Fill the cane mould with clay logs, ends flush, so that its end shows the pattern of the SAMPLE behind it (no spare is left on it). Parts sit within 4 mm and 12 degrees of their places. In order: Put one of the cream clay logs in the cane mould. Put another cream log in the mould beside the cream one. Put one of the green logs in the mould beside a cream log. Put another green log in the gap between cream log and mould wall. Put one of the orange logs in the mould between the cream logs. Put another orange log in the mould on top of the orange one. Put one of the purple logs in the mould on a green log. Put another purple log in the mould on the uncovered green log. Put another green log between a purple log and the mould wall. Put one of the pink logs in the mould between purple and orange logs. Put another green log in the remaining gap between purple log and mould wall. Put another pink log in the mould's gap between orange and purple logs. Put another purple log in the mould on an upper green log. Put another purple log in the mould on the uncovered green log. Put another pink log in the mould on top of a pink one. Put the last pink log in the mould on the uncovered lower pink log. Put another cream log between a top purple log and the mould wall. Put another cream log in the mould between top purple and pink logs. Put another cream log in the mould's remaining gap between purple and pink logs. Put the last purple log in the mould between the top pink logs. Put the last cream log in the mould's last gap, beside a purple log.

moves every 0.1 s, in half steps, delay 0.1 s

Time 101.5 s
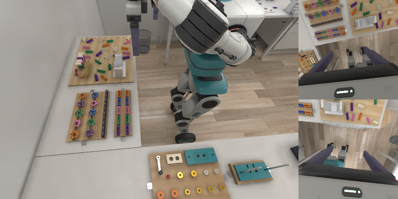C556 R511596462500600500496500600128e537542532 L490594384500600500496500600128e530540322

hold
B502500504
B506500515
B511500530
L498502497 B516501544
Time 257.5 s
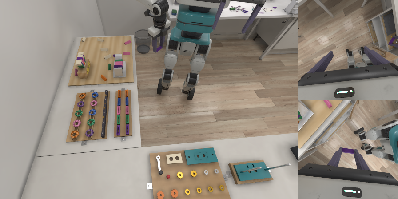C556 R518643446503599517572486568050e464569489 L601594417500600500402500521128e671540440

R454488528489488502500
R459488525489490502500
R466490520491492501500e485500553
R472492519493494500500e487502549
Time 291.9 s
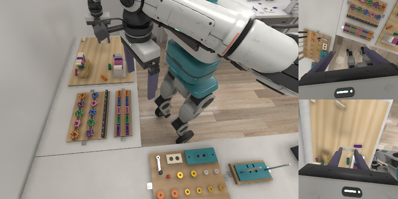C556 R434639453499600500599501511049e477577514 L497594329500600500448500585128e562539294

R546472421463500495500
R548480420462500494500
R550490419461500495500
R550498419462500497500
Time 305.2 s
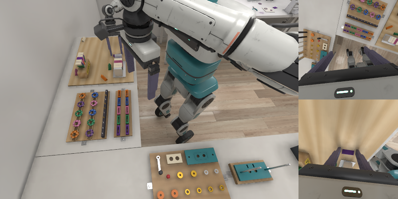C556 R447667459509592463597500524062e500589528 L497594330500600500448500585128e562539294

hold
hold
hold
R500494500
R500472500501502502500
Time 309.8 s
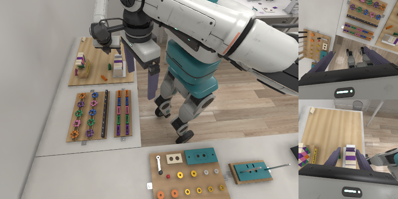C556 R450639431502584554600500497062e454561466 L497594330500600500448500585128e562539294

R449498553483532504500
R449502553484532506500
R448504551484532506500e522512562
R448506551486532507500e523512557
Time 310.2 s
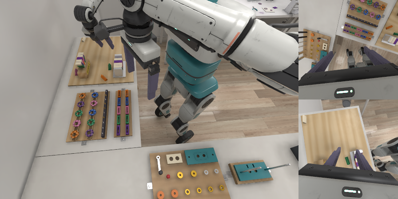C556 R439638442512591541596500472062e458563484 L497594330500600500448500585128e562539294

R450510552484532508500e523516552
R450512552485532510500e525514548
R448512551485532510500
R448512551488532511500
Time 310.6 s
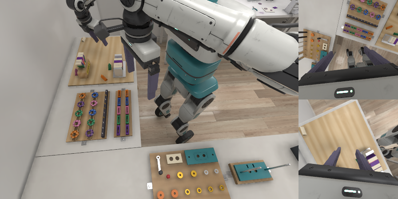C556 R427640454516595525586500449062e463566495 L497594330500600500448500585128e562539294

R450514552489532512500
R450516552487532513500
R449516550487532513500
R449516550488530515500
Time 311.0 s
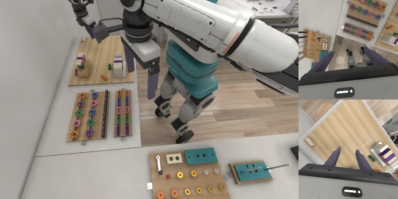C556 R417642464513598513573500431062e467571503 L497594330500600500448500585128e562539294

R449516550491530516500
R449518550491532516500
R449520550491532516500
R450520552492532517500
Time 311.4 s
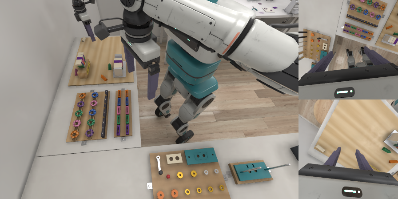C556 R404646476503600501551499414062e470574507 L497594330500600500448500585128e562539294

R451520549495532518500
R451520549495532518500
R451520549496532519500e507502507
R452524551498532518500
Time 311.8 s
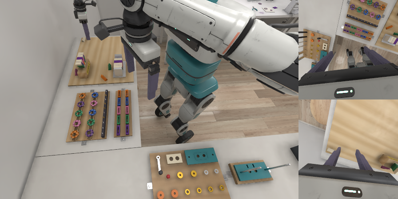C556 R393651487491600497529499404062e472576509 L497594330500600500448500585128e562539294

R449524550498532518500
R453526548498528516500
R457528543501520512500
R468522531501512509500
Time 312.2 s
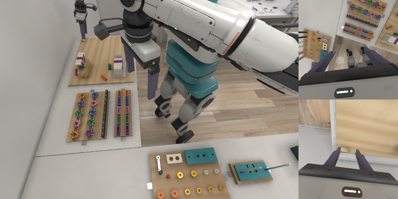C556 R383656499478597498505499400062e471577509 L497594330500600500448500585128e562539294

R486510514
hold
hold
hold
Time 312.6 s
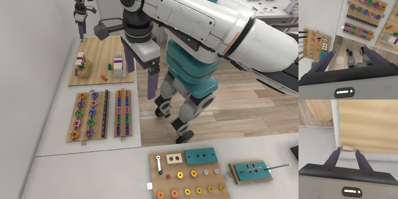C556 R379659503474597500500500400062e470578507 L497594330500600500448500585128e562539294

R500522500500502500500
R500542500500504500500
R500540500
R500524500
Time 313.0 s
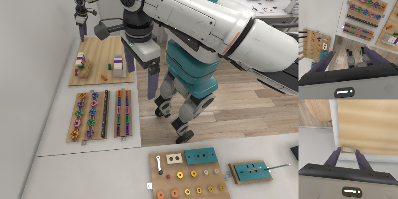C556 R379664503474597500498500400062e469579506 L497594330500600500448500585128e562539294

R500510500
hold
hold
R500500500500500500481
hold
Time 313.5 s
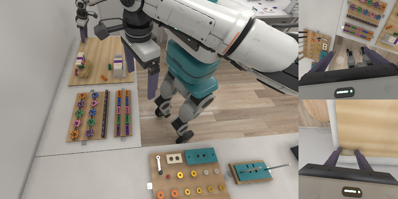C556 R379667503474597500498500400062e468580505 L497594330500600500448500585128e562539294

hold
hold
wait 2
R500496500
R500472500501502497500
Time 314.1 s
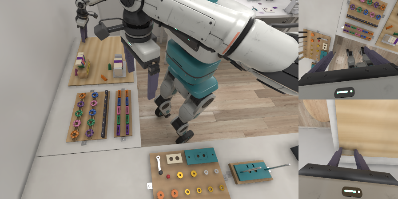C556 R379667503474597500498500400050e468580505 L497594330500600500448500585128e562539294

R502442496501504497500
R513424487499514491500
R525420476498522482500
R536428467497528478500
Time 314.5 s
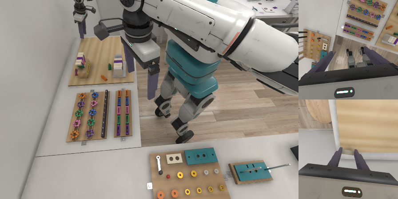C556 R380656502477597501493500400050e469577506 L497594330500600500448500585128e562539294

R544440459497530478500e491472487
R550452452496530479500e493474490
R555458449493530478500
R557466448492530477500
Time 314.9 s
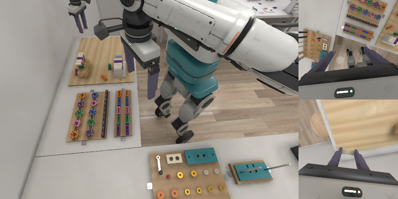C556 R389642493493600502471500404050e468572504 L497594330500600500448500585128e562539294

R558470447490530478500
R559474444488530479500
R560478446488530479500
R559482444487532480500
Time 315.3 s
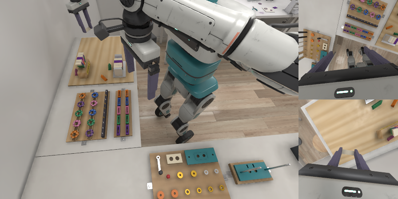C556 R402635481508600495450500413050e469570504 L497594330500600500448500585128e562539294

R561484443485532481500
R562486442483530482500
R563490444485530484500
R562494445483530485500
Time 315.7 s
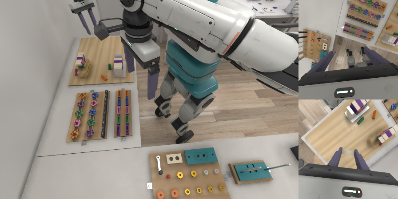C556 R415632469519596482431500428050e472572509 L497594330500600500448500585128e562539294

R561496443480530484500
R561498443480532484500
R562502442480532487500
R562506442479530490500
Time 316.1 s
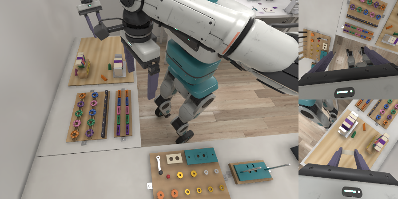C556 R429631457523591464416500446050e479577516 L497594330500600500448500585128e562539294

R561510443479530490500
R559516444477530491500e559546531
R557522445478530493500
R555530445477530494500
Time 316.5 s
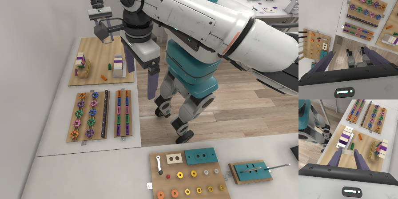C556 R443633444519582446406500467050e491586524 L497594329500600500448500585128e562539294

R552540451478530495500
R539548465483522497500e559534516
R524552479490514499500e535522506
R509534489
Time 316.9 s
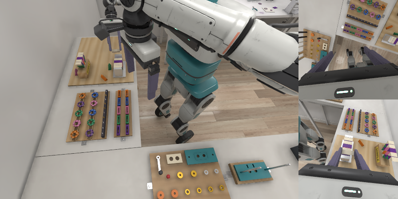C556 R454641434509572431401500487050e505594529 L497594330500600500448500585128e562539294

R503512498
R501502502500500500500
hold
R498502501
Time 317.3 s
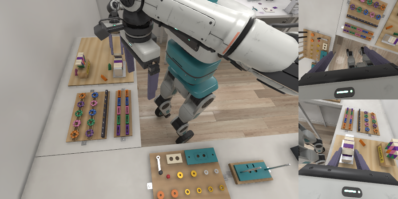C556 R455646432507571430400500490050e507595529 L497594330500600500448500585128e562539294

R498514501
R500526500
R500524500e497486502
R500516500e494482502
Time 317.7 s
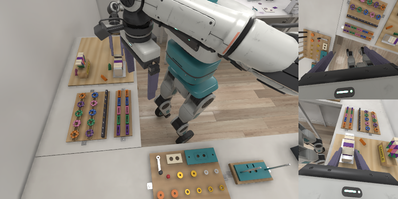C556 R455649433507571430400500490050e507595529 L497594330500600500448500585128e562539294

R500508500e494492499
hold
hold
R500500500500500500531
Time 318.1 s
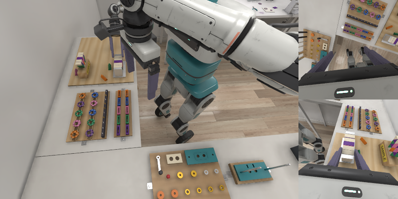C556 R455651433507571430401500490050e506593529 L497594330500600500448500585128e562539294

hold
hold
hold
hold
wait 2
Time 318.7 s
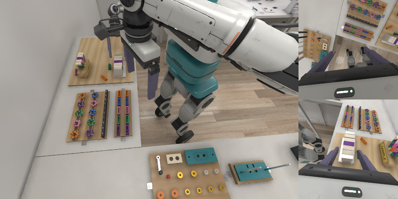C556 R455651433507571430401500490080e506593529 L497594330500600500448500585128e562539294

hold
R500486500
R500458500
R494440494509500499500
R485434481523500502500
